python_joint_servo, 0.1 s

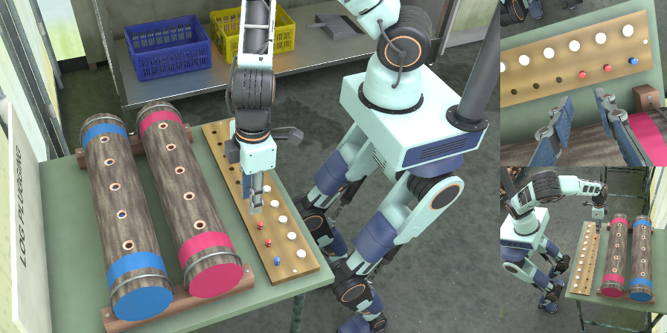R joints -144 -47 -111 121 -57 55 66, 419 122 125, 1 -1 -100, 0 100 -1, 34. Torso joints 358. Base. Camera 646 746 887, -24 -66 -71, -94 34 0
arm.servo_j([-2.505, -0.817, -1.932, 2.112, -0.997, 0.961, 1.145])
arm.gripper.move(0.034)
torso.move(0.358)
base.move(0.000, 0.000, 0.000)

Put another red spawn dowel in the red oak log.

arm.servo_j([-2.561, -0.852, -2.018, 2.167, -1.086, 0.879, 1.235])
